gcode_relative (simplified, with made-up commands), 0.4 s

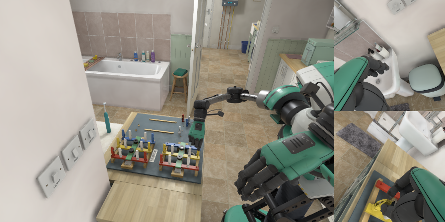R 470 -162 116, 1 3 -100, 33 94 3, 0, tips 15 36 124, 17 56 125, 6 45 63, -10 42 56, -22 41 51. L 472 346 483, 0 0 -100, -100 0 0, 96, tips 15 12 123, 21 -106 124, 4 -106 125, -13 -107 122, -28 -104 102. Base. Camera 707 603 831, -8 -84 -53, -100 9 1

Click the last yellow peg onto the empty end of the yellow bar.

T1 G91 G1 X0.8 Y0.5 Z-8.9 A0.0 B0.0 C-0.4 S0.0
